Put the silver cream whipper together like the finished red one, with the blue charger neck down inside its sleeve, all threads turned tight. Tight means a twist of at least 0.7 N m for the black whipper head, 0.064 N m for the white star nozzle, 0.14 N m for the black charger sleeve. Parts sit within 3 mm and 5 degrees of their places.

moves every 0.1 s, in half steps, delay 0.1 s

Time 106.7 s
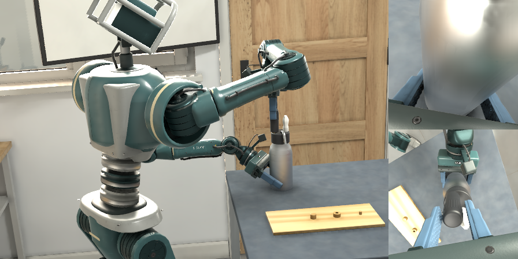C518 R556643720499600500507500600036e562588644 L566698720578549462456501410074e449673751

R500500498498460500500
R500500500
R500500500500500500500
R500500500500500500485
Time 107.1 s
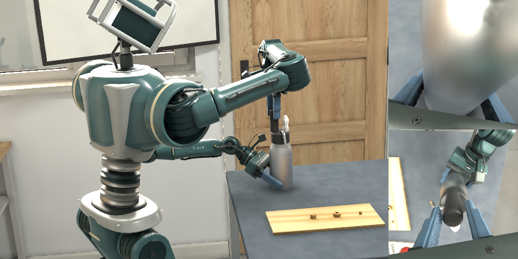C518 R556643720500600500469500595036e562589645 L566698720578549462456501410074e448673751

hold
hold
hold
R500500500502524500500
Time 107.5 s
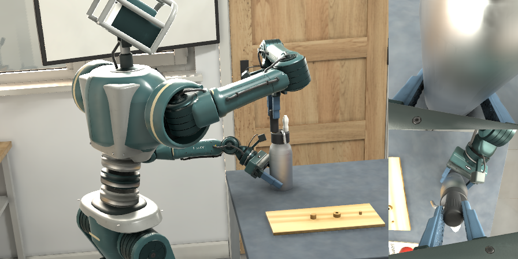C518 R556643720500600500469500595027e562589645 L566698720578549462456501410074e448673751

R500500500502570500492
R500500502500600500500
R500500502500610500500e494480501
R500500500502610500500
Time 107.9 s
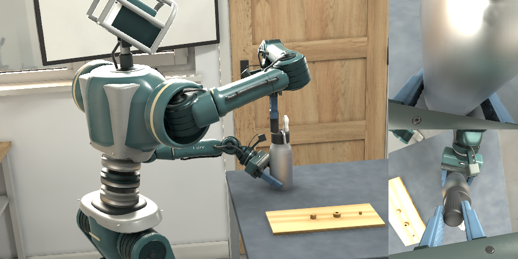C518 R556643720500600500502500600027e562588645 L566698720578549462456501410074e448673751

R500500500502610500500
R500500502502612500500
R500500502502612500500
R500500500502610500500
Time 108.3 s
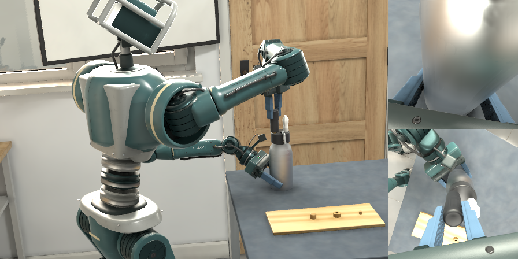C518 R556643720500600500582501558026e561585645 L566698720578549462456501410074e448673751

R500500500502610500500e494480501
R500500500502612500500
R498500501500612500500
R498500501500610500500
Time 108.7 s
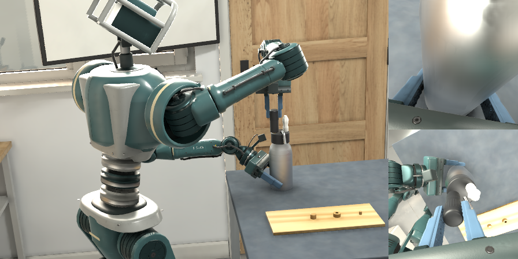C518 R556643720500600500598500478026e559581645 L566698720578549462456501410074e448672751

R500500500502610500500
R500500500502612500500e490478500
R500500500502612500500
R498500501502610500500
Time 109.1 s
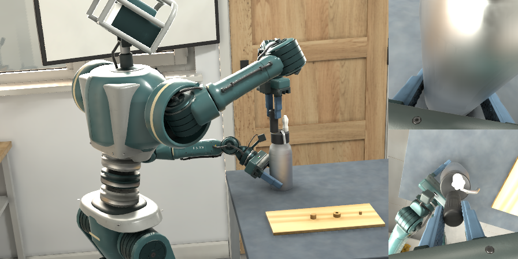C518 R556643720500600500558500419026e558577645 L566698720578549462456501410074e448673751

R500500502502610500500
R500500502502610500500
R500500502502612500500e485474502
R500500502502612500500
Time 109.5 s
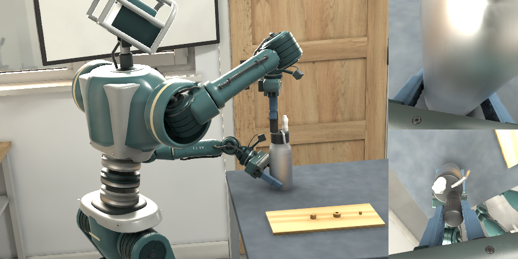C518 R556643720500600499469499405026e556573646 L566698720579549462456501410074e448673751

R500500502502610500500
R500500502502586500500
R500500502502542500500
hold
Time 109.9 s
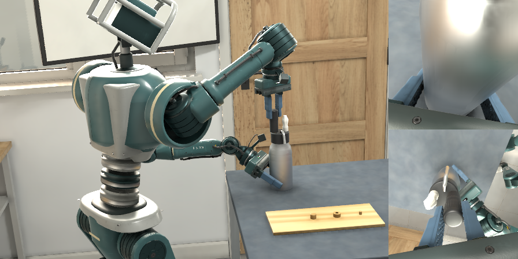C518 R556643720500600499412499453026e552568647 L566698720579549462456500410074e448673751

hold
R500500500502500500510
hold
hold
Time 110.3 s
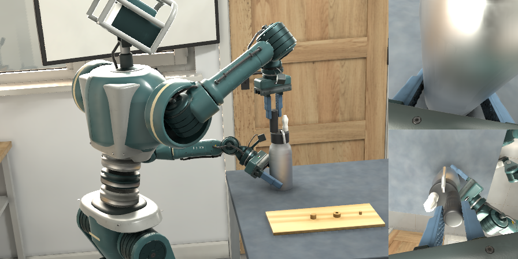C518 R556643720500600499409499458028e552568647 L566698720579549462456500410074e448673751

hold
R500500500500490500500
R500500500500450500500
R500500500500410500500
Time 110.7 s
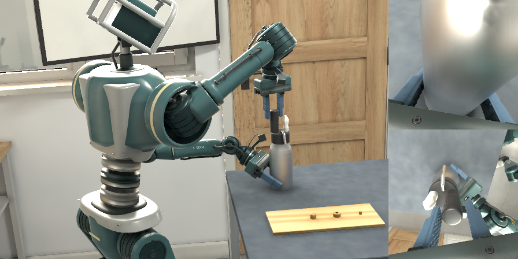C518 R556643720500600500411500455036e552568647 L566698720578549462456501410074e449673751

R500500500500390500500
R500500500499386498500
R500500498499384498500e509518496
R500502498500384500500
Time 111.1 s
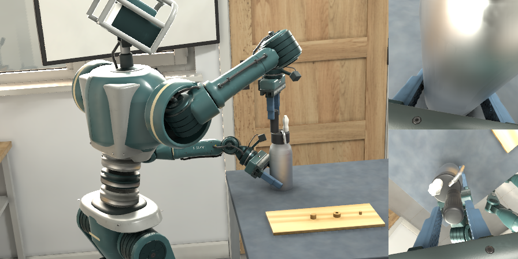C518 R556643720500600500466500406036e556573646 L566698720578549462456501410074e448673751

R500502500500386500500
R500500500500386500500
R500500500498384500500e508516502
R500500500498384500500
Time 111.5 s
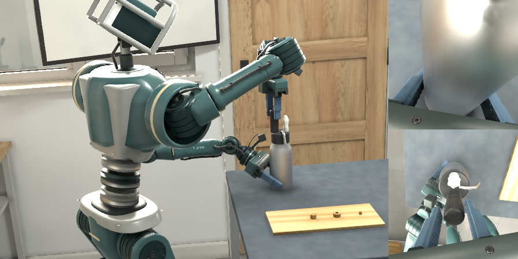C518 R556643720499600500550500413036e558578645 L566698720578549462456501410074e448673751

R500500500500386500500
R500502500500386500500
R500500500500384500500e504512499
R500500500500384500500
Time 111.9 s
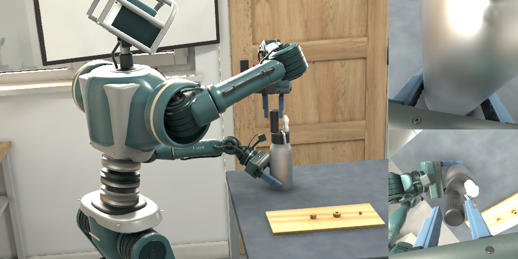C518 R556643720500600500598500481036e560582645 L566698720578549462456501410074e448673751

R500500500500386500500
R500500500500386500500
R500500500500386500500
R500500500498384500500e503512503
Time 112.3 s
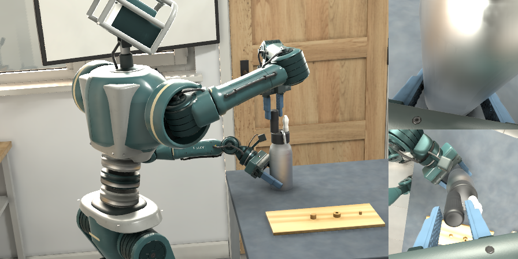C518 R556643720499600500578500563036e561585644 L566698720578549462456501410074e449673751

R500502500498384500500
R500500500500386500500
R500500500500386500500e502510499
R500500500500392500485
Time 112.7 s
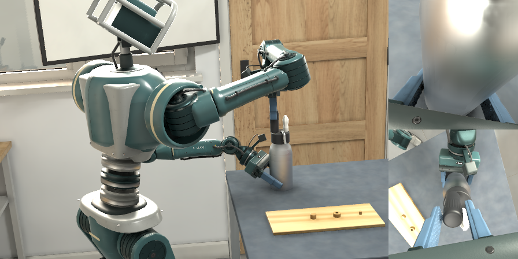C518 R556643720499600500513500599036e562589645 L566698720578549462456501410074e449673751

R500500500500432500500
R500500500500476500500
hold
R500500502500508500500
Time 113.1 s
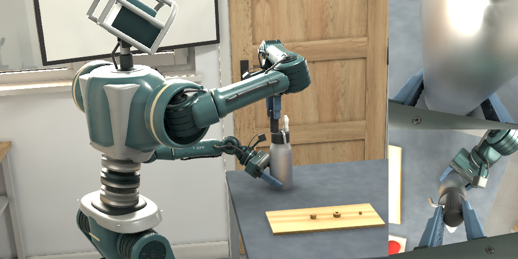C518 R556643720500600500453500588027e562590644 L566698720578549462456500410074e448673751

R500500500500548500492
R500500500500588500500
R500500500500606500500e496484499
R500500500500610500500
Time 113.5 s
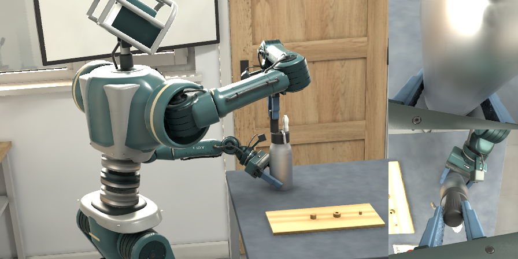C518 R556643720500600500485500599027e562589645 L566698720578549462456500410074e448673751

R500500500500612500500
R500500500502612500500
R500500500502612500500e496486499
R500500500502610500500
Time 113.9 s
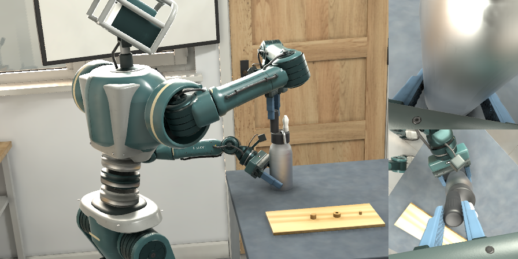C518 R556643720500600500563500578026e561586644 L566698720578549462456501410074e449673751

R500500502502610500500
R500500502502612500500e493482502
R500500500502612500500
R498500500502610500500
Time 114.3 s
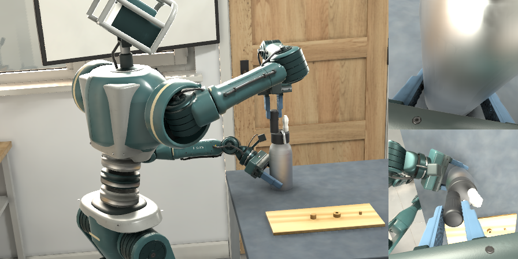C518 R556643720500600500600500505026e560583645 L566698720578549462456501410074e448673751

R498500500502610500500
R500500502502610500500e491478502
R500500502502612500500
R500500502502612500500
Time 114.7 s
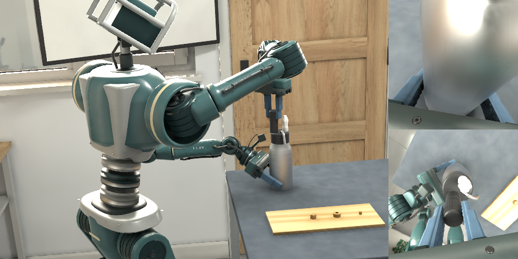C518 R556644720500600500571500430026e559579645 L566698720579549462456501410074e448673751

R500500500502610500500
R500500500502610500500
R500500502502612500500e487478501
R500500502502612500500
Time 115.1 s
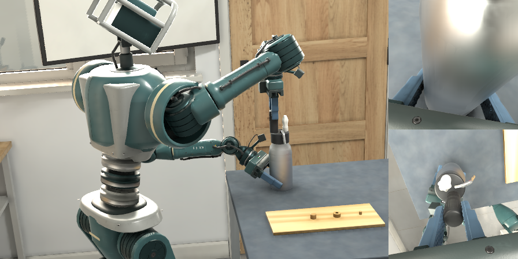C518 R556644720500600499496499400026e557575646 L566698720579549462456501410074e448673751

R500500502502612500500
R500500502502604500500
R500500502502564500500
R500500502502524500500
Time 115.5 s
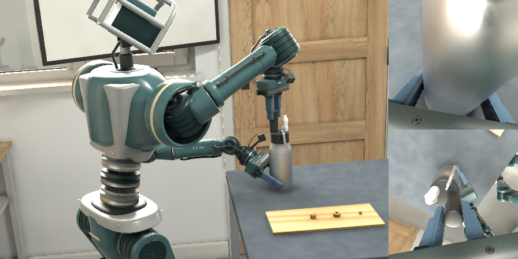C518 R556644720500600499425499434026e554571647 L566698720578549461456500410074e448673751

hold
hold
R500500500502500499510 L502502500502498500518
hold
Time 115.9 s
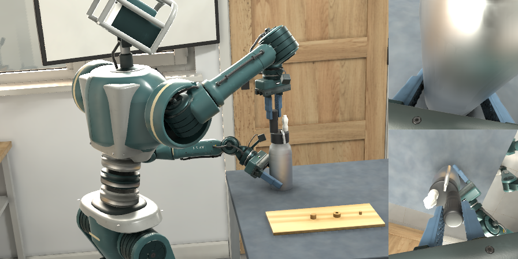C518 R556644720499600499418499442026e554570647 L566698720578548461455500410074e448673751

hold
hold
R500494500 L496496501500500500506
R500468498 L479486509
